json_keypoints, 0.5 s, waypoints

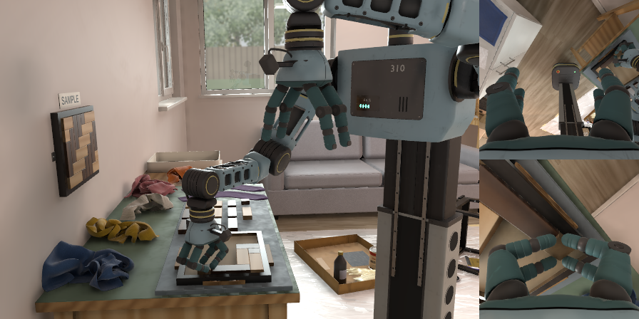R 530 -222 30, 0 0 -100, 100 10 0, 6, tips 19 -11 109, 19 11 110, -19 12 109, -19 -11 109. L 560 109 396, 0 0 -100, 0 -100 0, 112, tips 19 66 131, 19 -66 131, -19 -66 131, -19 66 131. Camera 1074 537 491, -65 -74 -20, -75 66 -2
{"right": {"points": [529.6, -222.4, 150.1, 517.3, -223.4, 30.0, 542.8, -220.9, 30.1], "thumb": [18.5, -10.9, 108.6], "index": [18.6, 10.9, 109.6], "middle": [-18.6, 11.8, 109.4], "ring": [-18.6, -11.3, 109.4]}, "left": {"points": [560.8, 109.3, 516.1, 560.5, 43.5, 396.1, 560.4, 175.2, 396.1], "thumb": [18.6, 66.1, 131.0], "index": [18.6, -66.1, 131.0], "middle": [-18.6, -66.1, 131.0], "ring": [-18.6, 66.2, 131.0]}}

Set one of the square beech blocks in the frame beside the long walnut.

{"right": {"points": [530.4, -221.7, 150.1, 507.7, -224.0, 30.1, 553.1, -219.9, 30.1], "thumb": [18.5, -22.2, 108.6], "index": [18.6, 23.7, 109.6], "middle": [-18.6, 23.6, 109.3], "ring": [-18.6, -23.4, 109.4]}, "left": {"points": [560.5, 108.8, 516.2, 560.4, 43.0, 396.2, 560.0, 174.7, 396.2]}}
